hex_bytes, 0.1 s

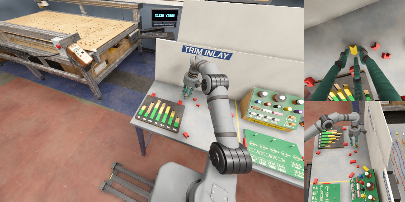R 269 662 612, 1 100 1, 100 -1 6, 36. Base. Camera 680, 0 77 64, 100 0 0

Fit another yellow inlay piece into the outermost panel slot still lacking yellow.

800800800800800800D01800800800
